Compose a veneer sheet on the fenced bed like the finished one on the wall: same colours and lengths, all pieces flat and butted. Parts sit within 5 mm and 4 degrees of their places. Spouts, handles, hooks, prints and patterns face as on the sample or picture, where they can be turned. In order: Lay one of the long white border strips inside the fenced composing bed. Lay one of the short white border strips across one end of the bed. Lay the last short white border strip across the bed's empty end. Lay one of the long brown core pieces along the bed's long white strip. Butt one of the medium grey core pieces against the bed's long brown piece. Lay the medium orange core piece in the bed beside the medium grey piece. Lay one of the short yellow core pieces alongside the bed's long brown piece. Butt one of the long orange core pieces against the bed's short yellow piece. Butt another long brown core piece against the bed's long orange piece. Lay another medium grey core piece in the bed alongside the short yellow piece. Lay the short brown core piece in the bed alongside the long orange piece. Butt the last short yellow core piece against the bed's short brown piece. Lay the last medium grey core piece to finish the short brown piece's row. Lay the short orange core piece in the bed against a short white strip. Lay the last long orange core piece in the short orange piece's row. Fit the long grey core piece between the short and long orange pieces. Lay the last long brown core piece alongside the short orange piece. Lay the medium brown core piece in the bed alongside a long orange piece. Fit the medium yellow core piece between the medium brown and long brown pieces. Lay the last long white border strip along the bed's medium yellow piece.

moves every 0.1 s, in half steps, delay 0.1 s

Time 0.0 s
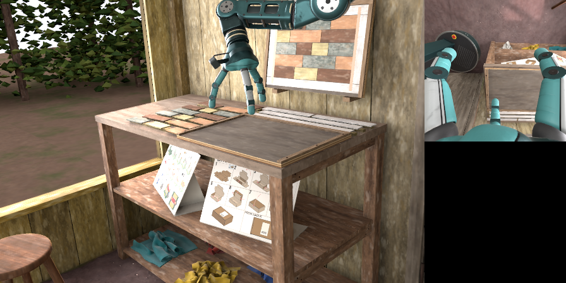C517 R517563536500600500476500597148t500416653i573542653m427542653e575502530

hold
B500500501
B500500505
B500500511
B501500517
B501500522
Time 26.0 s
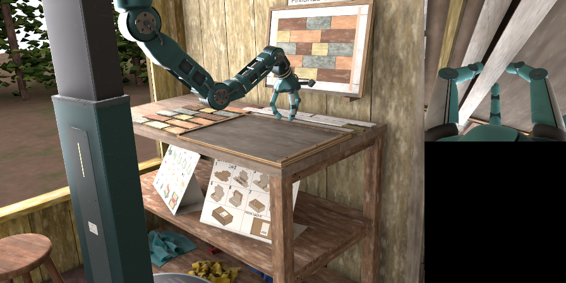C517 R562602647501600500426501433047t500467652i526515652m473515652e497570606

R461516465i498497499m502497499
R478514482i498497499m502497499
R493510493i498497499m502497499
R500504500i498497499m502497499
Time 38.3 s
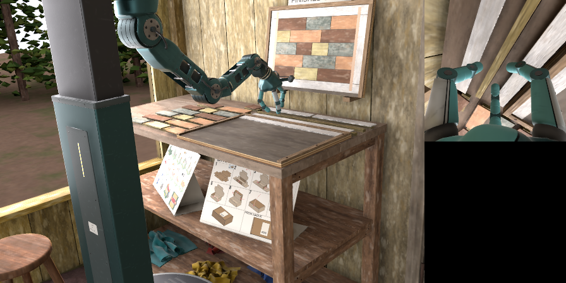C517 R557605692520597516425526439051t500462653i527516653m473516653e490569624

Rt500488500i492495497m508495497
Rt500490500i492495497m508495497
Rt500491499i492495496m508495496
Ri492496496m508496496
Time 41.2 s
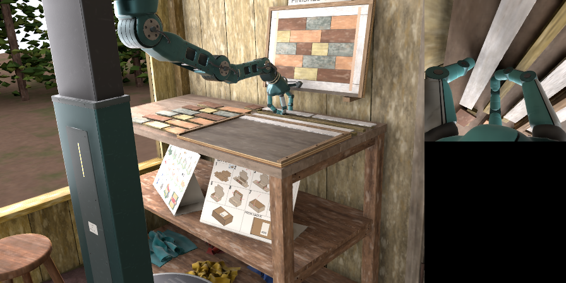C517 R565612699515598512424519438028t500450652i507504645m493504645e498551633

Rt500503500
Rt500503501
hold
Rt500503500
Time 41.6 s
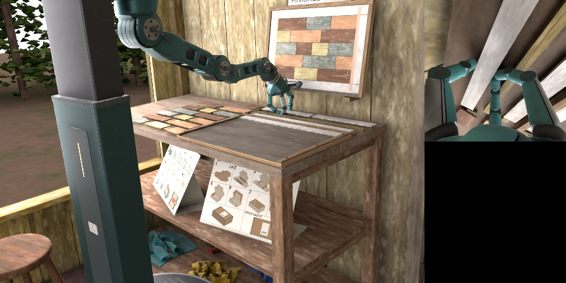C517 R565612699515598512424519438025t500453653i507504645m493504645e498551633

Rt500504500
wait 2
R498494498
R496488494
R485484487
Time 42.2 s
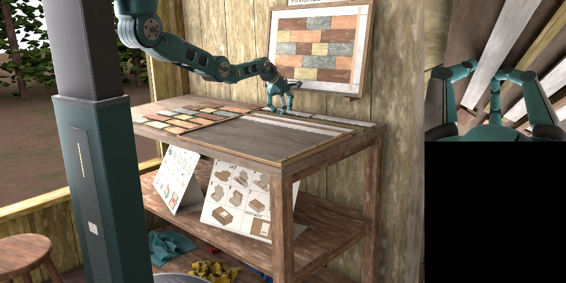C517 R564611699515598512424519438024t500455653i507504645m493504645e498551633

R472482476
R459476463
R450472452500502500500
R453474440500508500500
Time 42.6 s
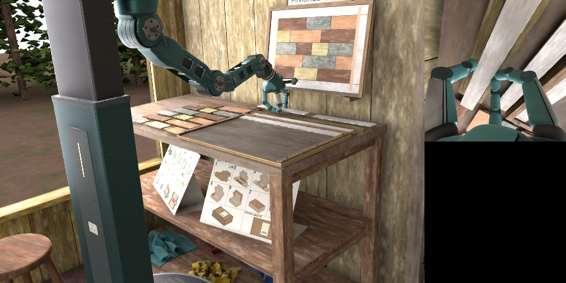C517 R558607693515598512424519438024t500455653i507504645m493504645e493563628

R464478427500518502500
R487486411500534502500
R506496397498548500500
R515500390498554500500
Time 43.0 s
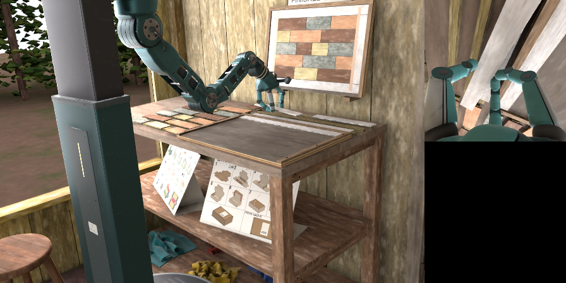C517 R552603676517598510414520452024t500455653i507504645m493504645e486575619

R519500390498556502500
R519500390498556502500
R519500390498556500500
R517498388498556500500
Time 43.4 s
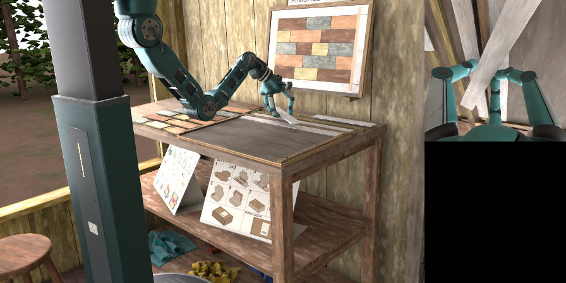C517 R556603653518598503402519489024t500455653i507504645m493504645e484580611

R517498388498556500500
R519500390498556500500
R519500390498556500500
R517500390498556500500
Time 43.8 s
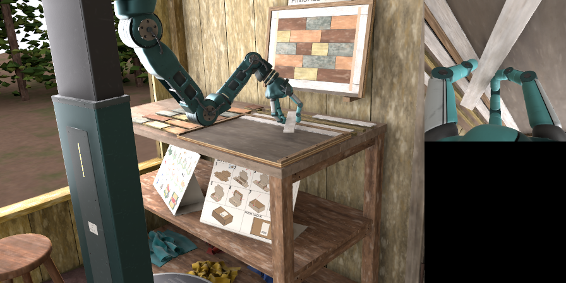C517 R559603629518598495406518529024t500455653i507504645m493504645e485583605

R517500390498556500500
R517500392498554500500
R515502394498550500500
R510508403498534500500
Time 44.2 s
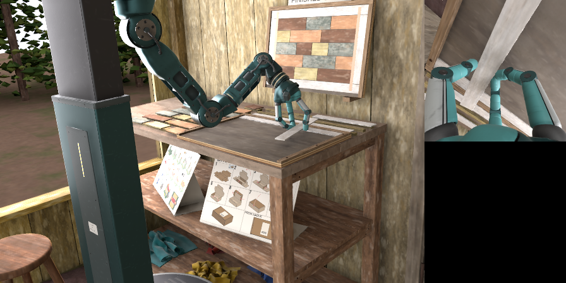C517 R563603606514598488425518563024t500455653i507504645m493504645e489583599

R505514417500520500500
R501518444
R499518468
R499518486
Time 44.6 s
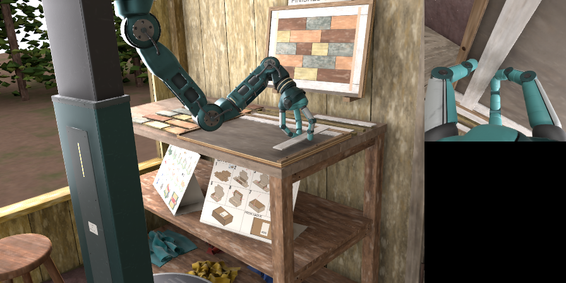C517 R564606591512598487434518573024t500455653i507504645m493504645e491584592

R500512498498500498500
R500506502
hold
hold
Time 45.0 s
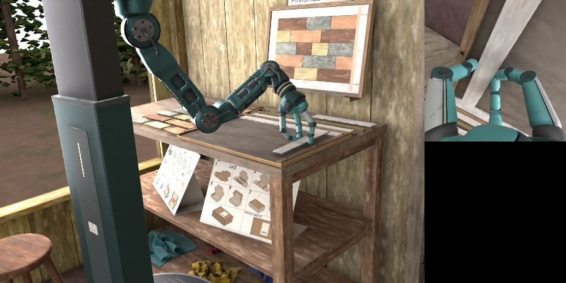C517 R564608590513598486434519573024t500455653i507504645m493504645e489585591

R500502500
hold
Re496490498
Re494480496
Re492480497
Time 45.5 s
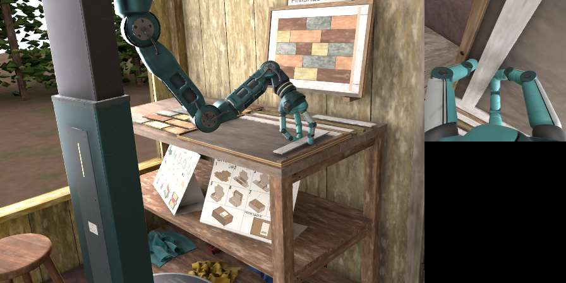C517 R564609590513598486434519573024t500455653i507504645m493504645e489584591

R500500498
R500498500
hold
hold
hold
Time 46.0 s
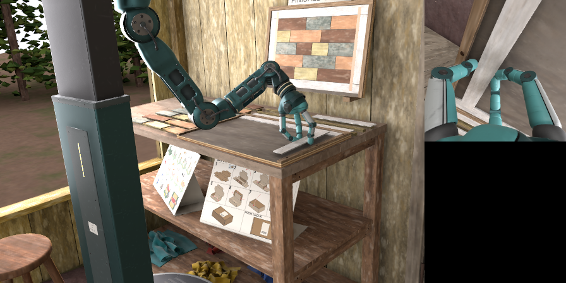C517 R564609590513598486434519573024t500455653i507504645m493504645e488582591

R502502502498504502500
R504504504496510504500
hold
hold
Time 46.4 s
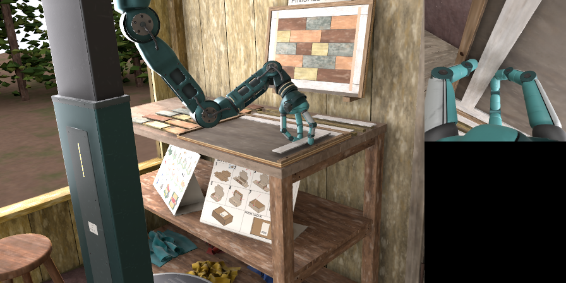C517 R564609590511598484437519575024t500455653i507504645m493504645e489581592

hold
hold
Rt500495501
hold
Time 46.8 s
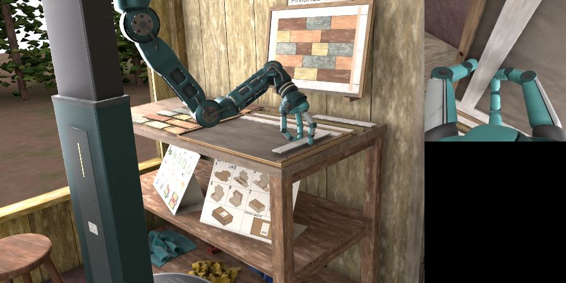C517 R564609590510598484437519575025t500455653i507504645m493504645e489580592

Rt500495501
Rt500498499
Rt500499499
Rt500499499
hold
Rt500500499
hold
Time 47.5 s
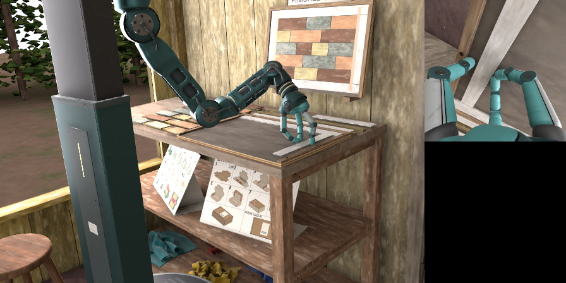C517 R564609590510598484437519575028t500449653i507504645m493504645e489581592

hold
R490502499493496493500t500501500i494497497m506497497
R484502495487494483500
R487502491487494485500
R501500486491496491500i494497497m506497497
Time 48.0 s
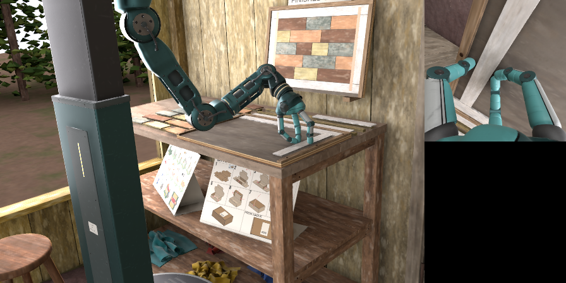C517 R562609589518596478437528572027t500450653i506504645m494504645e485583592

R513500483
R520502480
R523500482i494496496m506496496
R517500485
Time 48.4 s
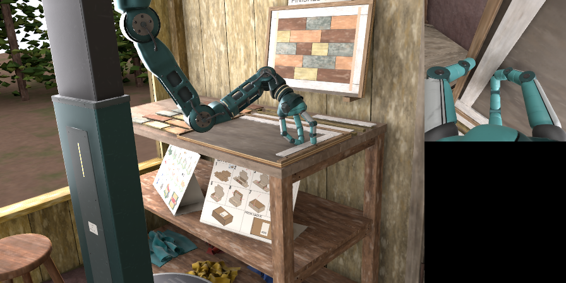C517 R565609585521595476436531570027t500450653i506504645m494503645e484584591

R509500491
R504500496
R504500498500500498500
hold
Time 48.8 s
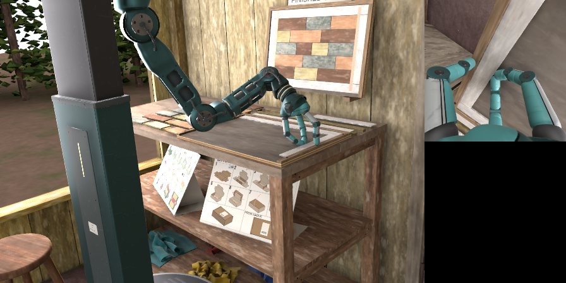C517 R567609584521595476436531570026t500450653i506504645m494503645e485583590

hold
Rt500496500
hold
hold
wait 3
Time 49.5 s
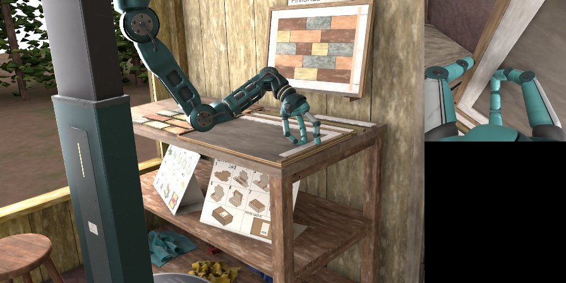C517 R567609584521595477436532570029t500446653i506504645m494503645e485583590

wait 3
R504490504
R507478513
R510472525506512496500
R513474533511526489500
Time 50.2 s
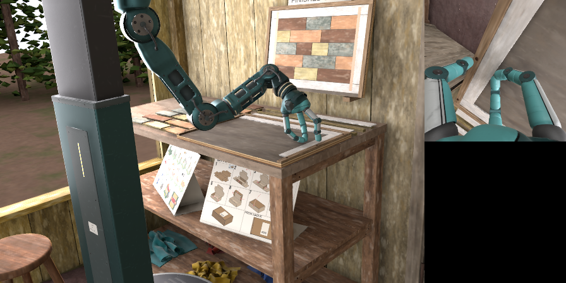C517 R568607586521595477437532571029t500446653i506504645m494503645e486582591

R506482526520548478500
R497492512528564472500
R496496506533572467500
R505494510535572463500
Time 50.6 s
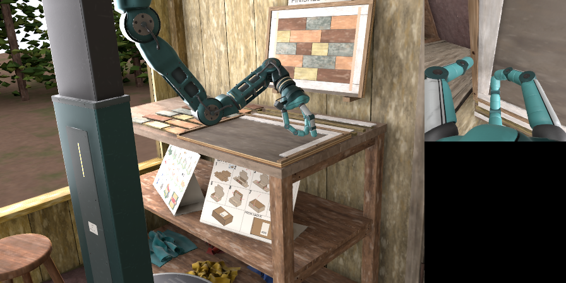C517 R569603591530594483474525593029t500446653i506504645m494503645e490580594

R526490518537566457500
R546484526540558449500
R557478537546552446500
R560472545552550446500
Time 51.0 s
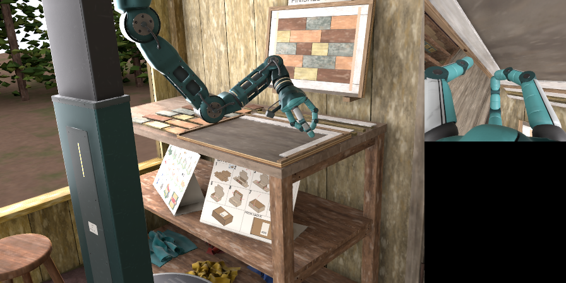C517 R576601595554584490523497597029t500446653i506504645m494503645e493578595

R554468552558548451500
R547468554565546459500
R537470557569548466500
R529474558572550474500
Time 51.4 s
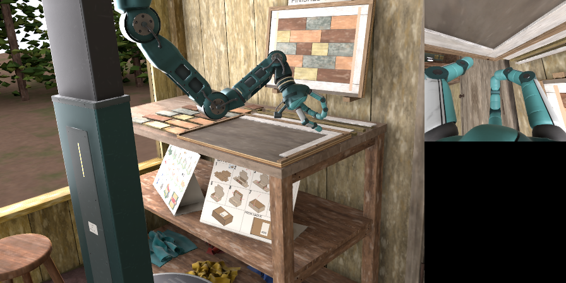C517 R588594607577564499545447572029t500446653i506504645m494503645e495576597

R519480557573550484500
R509484555572552492500
R496492550570554502500
R486500547567556511500
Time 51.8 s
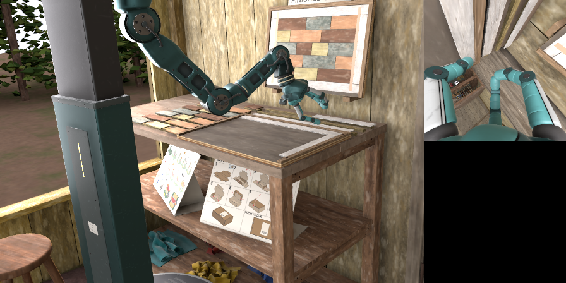C517 R591590619583556499555418516029t500446653i506504645m494503645e498573599

R477506540564560519500
R469510533558564525500
R462516523549566532500
R459520515541568535500
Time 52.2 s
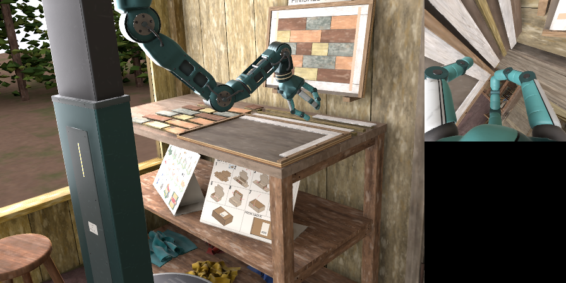C517 R585592627571570492559434455029t500446653i506504645m494503645e500570600

R469522513540572527500
R487520515539576517500
R508522519543578509500
R524520522544578500500
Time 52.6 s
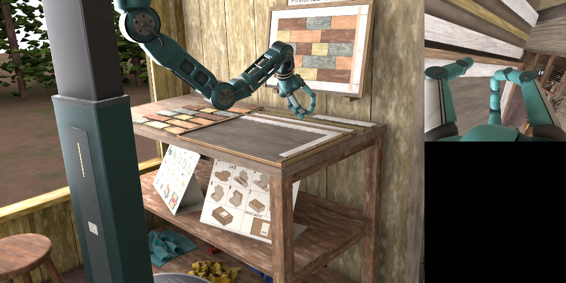C517 R580596630550585482533462413029t500446653i506504645m494503645e502569601

R532522519544578496500
R533522515544578496500
R535522511544578494500
R539520507544576492500
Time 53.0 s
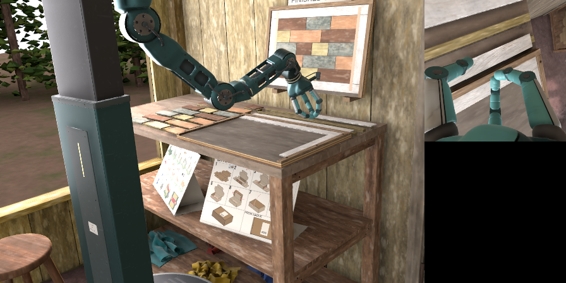C517 R587602635540590485470497405029t500446653i506504645m494503645e501569601

R543518507544572492500
R547518508539562491500
R550516520525540492500
R549512532511520493500
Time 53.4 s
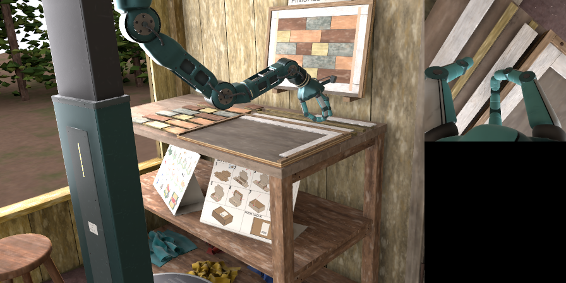C517 R595605637538592492435521427029t500446653i506504645m494503645e502569601

R539506531504506496500
R526502522
R513500511
hold
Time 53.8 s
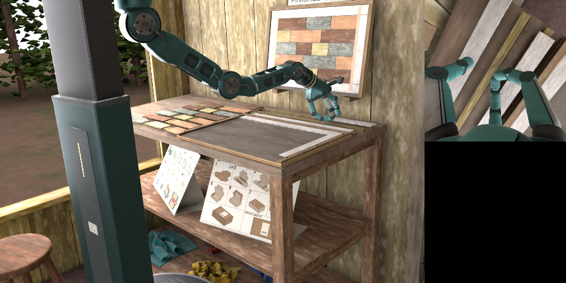C517 R602606643540592493432524431029t500446653i506504645m494503645e507561606

hold
hold
R500498500
hold
Re502514500
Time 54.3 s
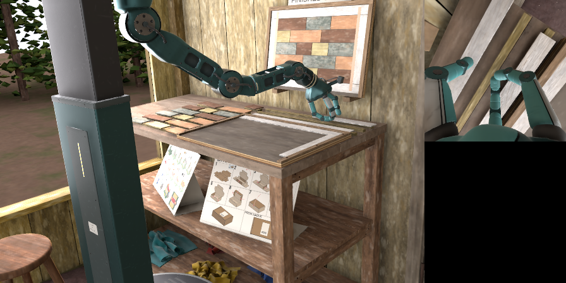C517 R602606643540591493432525431029t500446653i506504645m494503645e508561606

Re502526502
Re502532502
Re504530502
Re504532502
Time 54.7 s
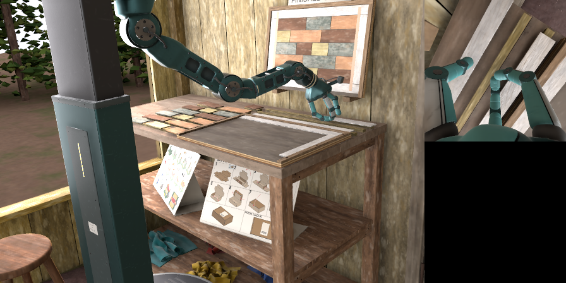C517 R602606643540591493432525431029t500446653i506504645m494503645e508565606

Re506532504
Re506532504
Re506532504
Re508530503
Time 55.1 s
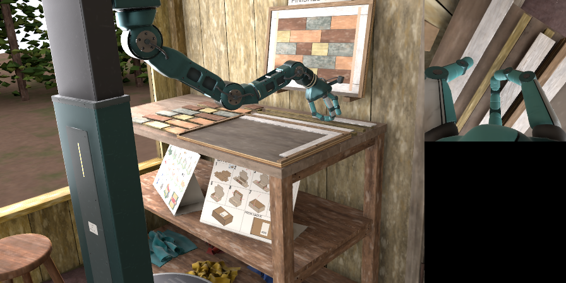C517 R602606643540591493432525431029t500446653i506504645m494503645e509572607

Re506526504
R500500500e506520504
Re504516502
R500502500e504512502
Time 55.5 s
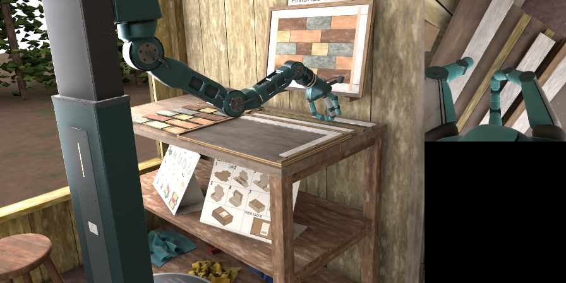C517 R602606643540591493432525431029t500446653i506504645m494503645e510578607

Re502508502
hold
R500500500
hold
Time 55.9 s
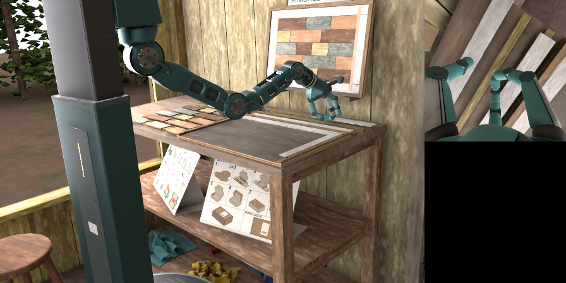C517 R602606643540591493432525431029t500446653i506504645m494503645e511579608

hold
R509504507502500498500i497498498m503498498
R517508515504500496500
R522512520504500496500
R522512520504500496500i497498498m503498498
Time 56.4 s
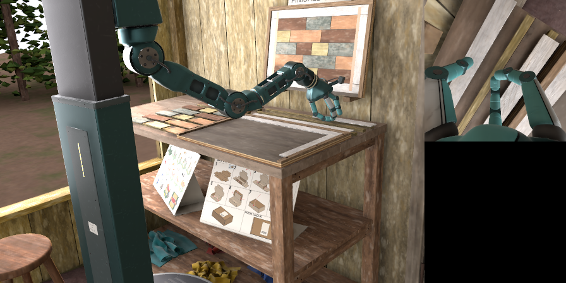C517 R604607644541591494433526431029t500446653i506504645m494504645e511578608

R522510520504500496500
R519512516
R517512513493500509500
R511512509485500515500
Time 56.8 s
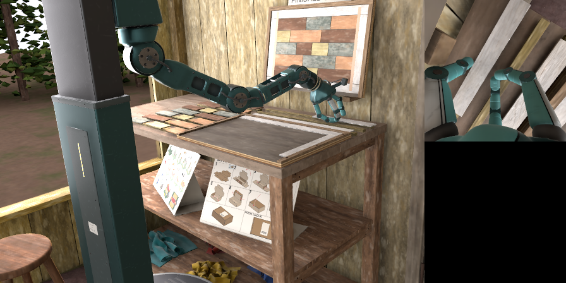C517 R609610649543590496433529432030t500446653i507504645m494504646e514574610

R506512505489500513500
R504508504495500506500
R500504502
hold
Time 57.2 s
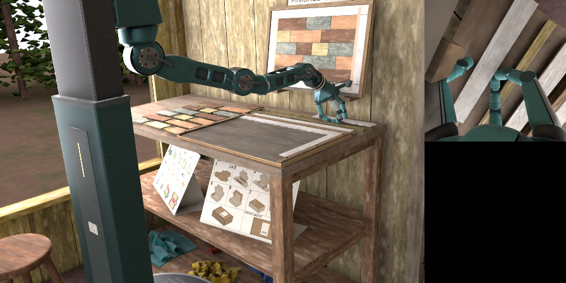C517 R611612650536593489431518430030t500446653i507504646m494504645e519560614

hold
R500502500t500505500
hold
Rt500505500
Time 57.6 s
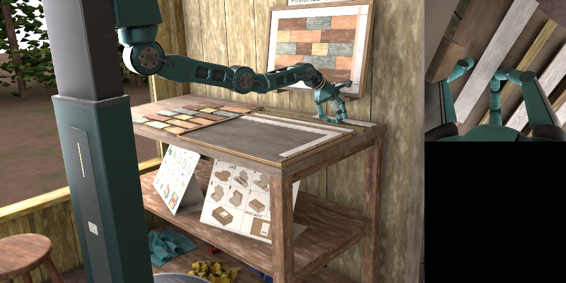C517 R610612650536593489431518430028t500448653i507504646m494504645e519559614

Rt500504500
Rt500504500
Rt500504500
Rt500504500
Rt500504500
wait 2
R500496500
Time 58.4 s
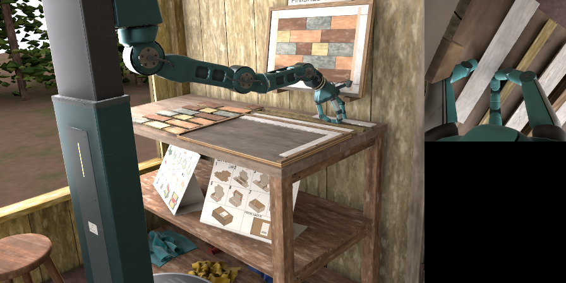C517 R610612650536593489431518430024t500455653i507504646m494504645e519559614

R498492498
R491488493
R483484485
R474482476
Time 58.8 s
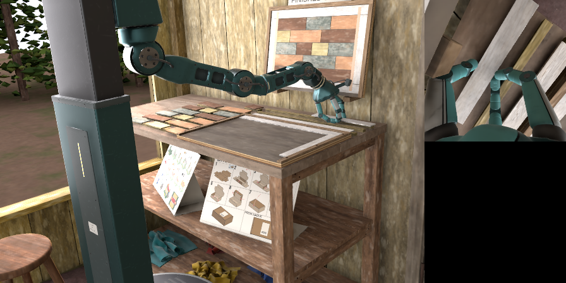C517 R609610649536593489431518430024t500455653i507504646m494504645e518562613

R467480469
R459478461
R455476460
R461478465
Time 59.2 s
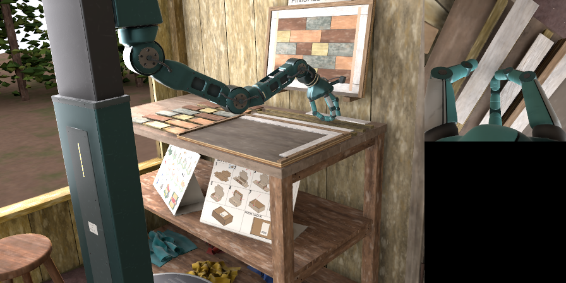C517 R600605641536593489431519430024t500455653i507504646m494504645e512578608

R472482474
R487490487
R496498496
hold
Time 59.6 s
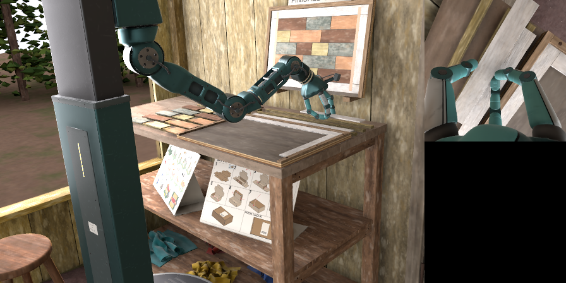C517 R596603637536593489431518430024t500455653i507504646m494504645e510582606

hold
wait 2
Re498494498
R500502500e496488498
R500502500e494486496
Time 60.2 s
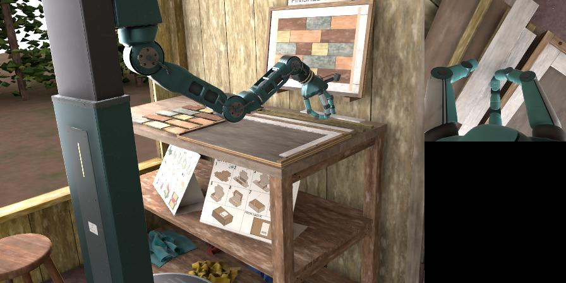C517 R597603637536593489431518430024t500455653i507504646m494504645e510581606

Re494484496
Re492480497
Re492476495
Re490472495
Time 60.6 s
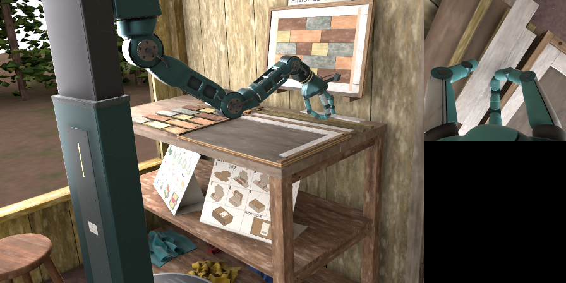C517 R597603637536593489431518430024t500455653i507504646m494504645e508577605

Re490470495
Re492468495
Re492470497
Re494468496
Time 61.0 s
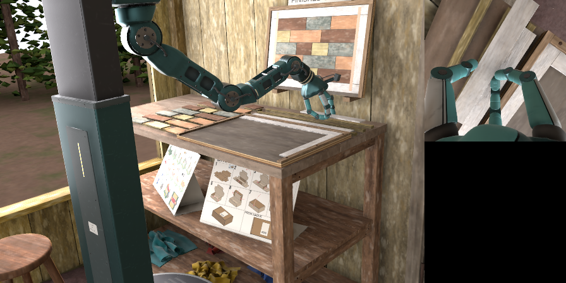C517 R597603637535593489431518430024t500455653i507504646m494504645e506571605

Re494468496
Re494470496
Re496474498
Re498476498
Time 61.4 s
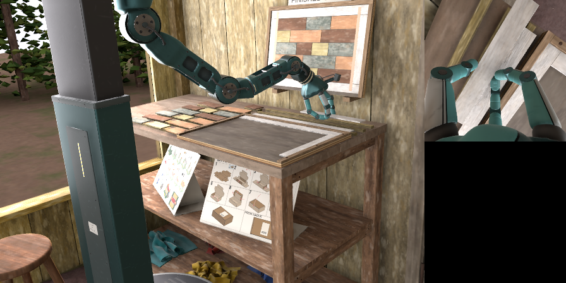C517 R597603637535593489431518430024t500455653i507504646m494504645e505564604

R500498500e498480498
Re498486498
R500498500
hold
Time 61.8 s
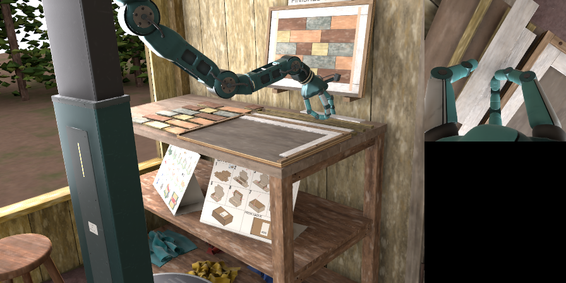C517 R597603637536593489431518430024t500455653i507504646m494504645e504560604

hold
hold
R478498504500488500500
R452498508500474500500
